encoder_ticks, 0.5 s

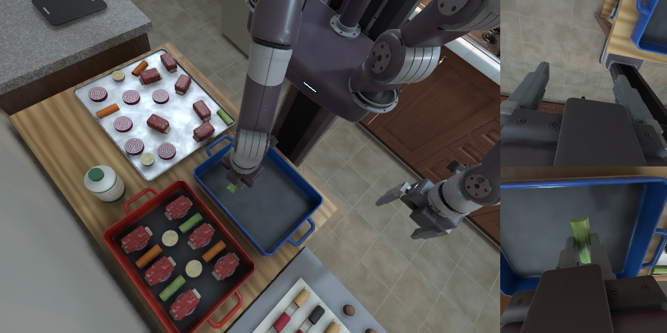R joints -41 50 23 75 -1 33 32, 406 107 105, -1 -2 -100, 16 -99 2, 21. L joints 59 13 22 120 0 24 -58, 216 446 231, 0 0 -100, 1 -100 0, 94. Torso joints 861. Base. Camera 638 256 774, -38 -21 -90, -72 67 15
1586,2618,2308,2900,2039,2423,2414,21,2715,2198,2303,3417,2043,2323,1393,94,861,0,0,2048

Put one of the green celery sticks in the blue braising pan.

1513,2793,2201,2685,2046,2565,2572,19,2714,2197,2303,3418,2044,2322,1393,94,861,0,0,2048
